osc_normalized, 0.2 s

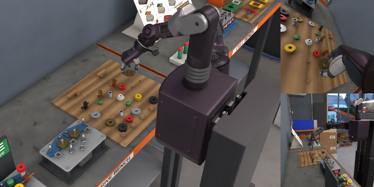R 508 -329 946, 1 0 -100, 60 80 0, 22, tips 13 15 104, 13 61 105, 5 37 56, -8 34 51, -17 33 46. Base. Camera -275 717 1990, 42 -61 -67, -81 -59 3

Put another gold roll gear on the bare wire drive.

[-0.060, 0.248, 0.109, 0.001, 0.009, 0.091, 0.83, -0.001, 0.008, -0.001, 0.000, 0.000, 0.000, 0.000, 0.000, -0.007, 0.000, 0.000, -0.006, 0.000, 0.000, -0.006, 0.000, 0.000, 0.000]
